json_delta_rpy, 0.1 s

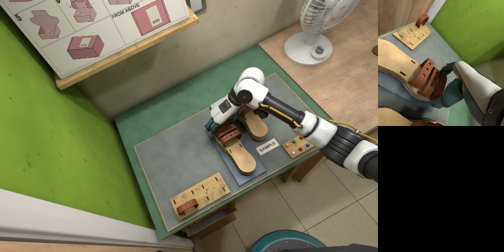R 528 -413 103, 10 -8 -99, 64 77 0, 76, tips 15 2 125, 23 93 126, 6 93 125, -10 42 56, -22 42 51. Base. Camera 348 -29 896, 33 -37 -87, -90 -40 -17

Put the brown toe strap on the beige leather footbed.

{"arm": {"position": {"x": 0.3, "y": 0.0, "z": -1.2}, "grip": 0.64}}
